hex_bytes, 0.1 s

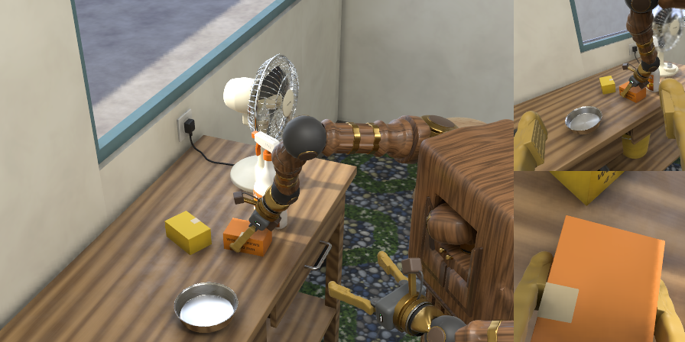R -68 1164 1527, -54 82 19, 34 0 94, 79. L 161 840 980, -56 7 83, 82 -11 56, 100. Camera 1190, -1 53 85, 100 3 0

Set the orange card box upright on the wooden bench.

8008008008008008006B8800800800800800800000
